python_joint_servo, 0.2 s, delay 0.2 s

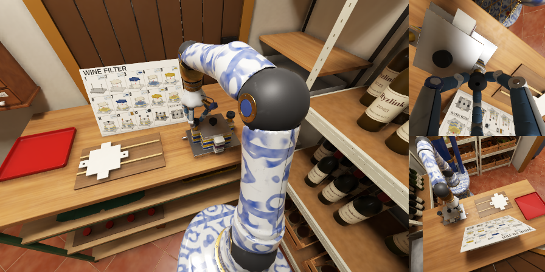R joints 16 15 25 91 -7 76 -83, 496 31 146, -1 0 -100, -5 100 0, 33, tips 0 -23 144, 22 12 145, -22 14 146. Torso joints 420. Base. Camera 16 129 593, 65 -18 -74, -27 -96 0
arm.servo_j([0.285, 0.267, 0.441, 1.591, -0.118, 1.318, -1.451])
arm.gripper.move(0.033)
arm.move_thumb(0.000, -0.023, 0.144)
arm.move_index(0.022, 0.012, 0.145)
arm.move_middle(-0.022, 0.014, 0.146)
torso.move(0.420)
base.move(0.000, 0.000, 0.000)

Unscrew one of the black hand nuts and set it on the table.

arm.servo_j([0.174, 0.252, 0.301, 1.596, -0.076, 1.311, -0.517])
arm.gripper.move(0.017)
arm.move_thumb(0.000, -0.022, 0.143)
arm.move_index(0.014, 0.011, 0.143)
arm.move_middle(-0.022, 0.013, 0.146)
